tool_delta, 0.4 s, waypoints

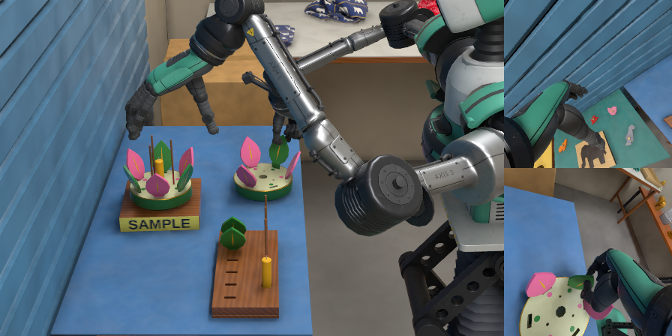R 67 934 1902, -18 98 -11, 62 20 76, 0, tips 17 35 106, 19 51 109, 6 46 62, -10 43 56, -22 42 51. L -127 525 1139, -1 100 0, 100 1 -3, 96, tips 15 12 123, 21 -106 124, 4 -106 125, -13 -107 122, -28 -104 102. Base. Camera 1831, -1 47 89, 100 1 0

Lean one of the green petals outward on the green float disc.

R508511511512488504500t502516491i504483486m500500500r500500500l500500500 L500500500 B500500500
